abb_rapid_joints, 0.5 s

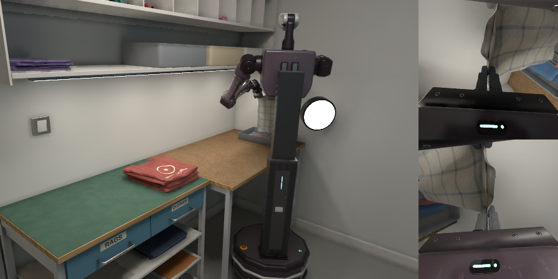R joints 101 -7 -123 82 -85 -39 121, 610 -39 1174, 79 -36 -50, 46 -20 87, 3. L joints 25 23 -29 99 -26 -44 -45, 657 63 1175, 79 -36 -50, -46 20 -87, 4. Torso joints 943. Base. Camera -1871 359 1517, 96 4 -28, 5 -100 3
T_ROB_R: MoveAbsJ [100.9,-7.3,-123.2,81.6,-84.6,-38.9,121.0], vmax, fine, tool0;
T_ROB_R: g_MoveTo 3.3;
T_ROB_L: MoveAbsJ [25.2,23.0,-28.8,99.1,-26.1,-44.0,-45.4], vmax, fine, tool0;
T_ROB_L: g_MoveTo 4.0;
Set_torso [943.4];
Set_base [0.0,0.0,0.0];

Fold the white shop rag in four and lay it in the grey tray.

T_ROB_R: MoveAbsJ [104.4,-8.5,-124.0,86.6,-84.3,-36.8,123.7], vmax, fine, tool0;
T_ROB_R: g_MoveTo 1.4;
T_ROB_L: MoveAbsJ [21.5,25.8,-27.7,105.9,-24.4,-47.8,-43.8], vmax, fine, tool0;
T_ROB_L: g_MoveTo 3.2;
Set_base [-0.2,0.1,0.0];
